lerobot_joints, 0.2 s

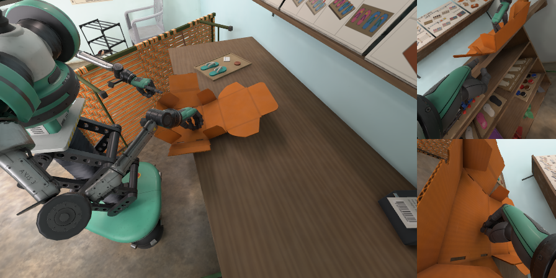R joints 36 42 -47 114 40 -49 -19, 503 -59 818, 41 -2 -91, 39 91 16, 0, tips 12 49 121, 21 45 123, 3 50 125, -12 51 122, -28 53 109. L joints -58 52 20 130 122 -10 -84, 323 257 773, 38 -25 -89, -75 48 -46, 0, tips 39 -84 86, 27 -145 95, 5 -40 64, -10 -37 59, -21 -38 54. Torso joints 231. Base. Camera 476 -617 1369, 10 66 -75, 98 -20 -4
{"right_j1.pos": 35.6, "right_j2.pos": 41.5, "right_j3.pos": -47.4, "right_j4.pos": 113.9, "right_j5.pos": 40.1, "right_j6.pos": -49.0, "right_j7.pos": -18.7, "right_grip.pos": 0, "right_thumb_x.pos": 11.9, "right_thumb_y.pos": 48.6, "right_thumb_z.pos": 121.1, "right_index_x.pos": 20.6, "right_index_y.pos": 44.5, "right_index_z.pos": 123.0, "right_middle_x.pos": 2.6, "right_middle_y.pos": 49.7, "right_middle_z.pos": 124.6, "right_ring_x.pos": -12.4, "right_ring_y.pos": 51.0, "right_ring_z.pos": 121.8, "right_little_x.pos": -27.7, "right_little_y.pos": 53.0, "right_little_z.pos": 109.0, "left_j1.pos": -58.1, "left_j2.pos": 51.8, "left_j3.pos": 20.4, "left_j4.pos": 129.8, "left_j5.pos": 122.2, "left_j6.pos": -10.2, "left_j7.pos": -84.1, "left_grip.pos": 0, "left_thumb_x.pos": 39.2, "left_thumb_y.pos": -83.6, "left_thumb_z.pos": 85.6, "left_index_x.pos": 26.9, "left_index_y.pos": -145.4, "left_index_z.pos": 94.8, "left_middle_x.pos": 5.2, "left_middle_y.pos": -40.2, "left_middle_z.pos": 64.1, "left_ring_x.pos": -10.0, "left_ring_y.pos": -37.4, "left_ring_z.pos": 58.9, "left_little_x.pos": -21.3, "left_little_y.pos": -38.0, "left_little_z.pos": 54.4, "t1.pos": 231.2, "forward.pos": 0.0, "left.pos": 0.0, "turn_left.pos": 0.0}

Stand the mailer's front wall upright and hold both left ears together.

{"right_j1.pos": 35.1, "right_j2.pos": 41.3, "right_j3.pos": -48.0, "right_j4.pos": 112.5, "right_j5.pos": 40.0, "right_j6.pos": -48.4, "right_j7.pos": -19.2, "right_grip.pos": 0, "right_thumb_x.pos": 20.6, "right_thumb_y.pos": 78.5, "right_thumb_z.pos": 101.6, "right_index_x.pos": 19.2, "right_index_y.pos": 28.6, "right_index_z.pos": 113.5, "right_middle_x.pos": 4.9, "right_middle_y.pos": 39.5, "right_middle_z.pos": 118.9, "right_ring_x.pos": -12.5, "right_ring_y.pos": 51.3, "right_ring_z.pos": 121.7, "right_little_x.pos": -27.0, "right_little_y.pos": 53.3, "right_little_z.pos": 109.5, "left_j1.pos": -57.9, "left_j2.pos": 52.7, "left_j3.pos": 20.2, "left_j4.pos": 129.8, "left_j5.pos": 122.3, "left_j6.pos": -9.8, "left_j7.pos": -83.6, "left_grip.pos": 0, "left_thumb_x.pos": 39.7, "left_thumb_y.pos": -83.7, "left_thumb_z.pos": 85.9, "left_index_x.pos": 27.1, "left_index_y.pos": -145.3, "left_index_z.pos": 95.0, "left_middle_x.pos": 5.2, "left_middle_y.pos": -40.3, "left_middle_z.pos": 64.1, "left_ring_x.pos": -10.2, "left_ring_y.pos": -37.4, "left_ring_z.pos": 59.0, "left_little_x.pos": -20.6, "left_little_y.pos": -37.6, "left_little_z.pos": 54.9, "t1.pos": 230.6, "forward.pos": 0.1, "left.pos": -0.1, "turn_left.pos": 0.0}
